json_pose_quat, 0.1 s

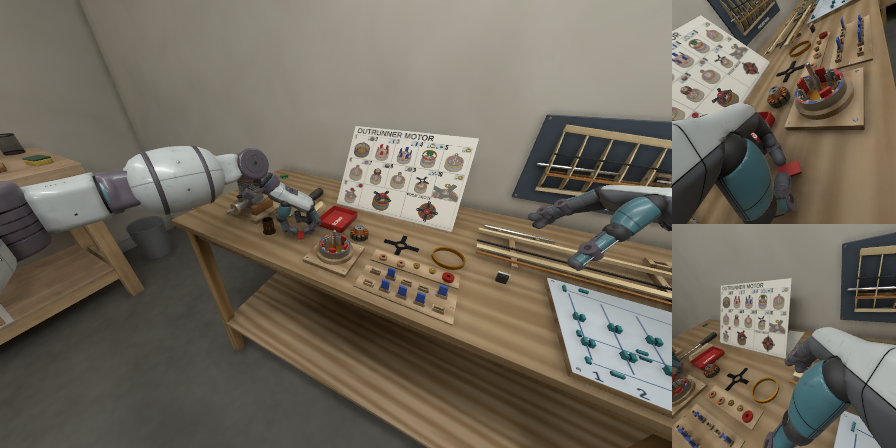R 773 -146 177, -18 65 -74, 97 26 -1, 119, tips 21 -14 152, 30 130 154, 6 130 155. L 754 440 4, 2 -1 -100, -62 78 -2, 3, tips 24 -40 133, 27 -73 135, 9 -54 81. Base. Head 29 32. Camera 253 43 438, 74 40 -54, 48 -88 0
{"right": {"position": [0.773, -0.146, 0.177], "rotation": [0.290, -0.570, -0.737, -0.217], "gripper": 0.119, "thumb": [0.021, -0.014, 0.152], "index": [0.030, 0.130, 0.154], "middle": [0.006, 0.130, 0.155]}, "left": {"position": [0.754, 0.440, 0.004], "rotation": [0.007, -0.331, 0.944, -0.009], "gripper": 0.003, "thumb": [0.024, -0.040, 0.133], "index": [0.027, -0.073, 0.135], "middle": [0.009, -0.054, 0.081]}, "base": [0.000, 0.000, 0.000], "head": [0.498, 0.567]}

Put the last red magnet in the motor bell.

{"left": {"position": [0.754, 0.440, 0.017], "gripper": 0.001, "thumb": [0.025, -0.044, 0.132], "index": [0.028, -0.069, 0.133], "middle": [0.009, -0.054, 0.080]}, "head": [0.496, 0.567]}
